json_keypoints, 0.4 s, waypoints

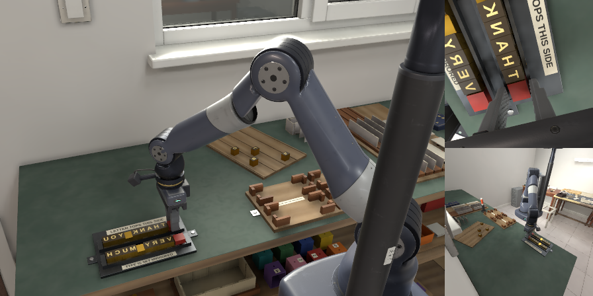R 415 342 35, 0 0 -100, 100 2 0, 31. Base. Camera -387 526 728, 80 -32 -50, -36 -93 1
{"arm": {"points": [414.9, 342.0, 155.4, 389.9, 341.6, 35.3, 440.6, 342.6, 35.5]}, "base": [0.0, 0.0, 0.000]}

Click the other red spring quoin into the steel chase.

{"arm": {"points": [415.3, 341.7, 180.6, 375.7, 340.8, 60.5, 455.4, 342.4, 60.7]}, "base": [-0.1, -0.2, 0.000]}
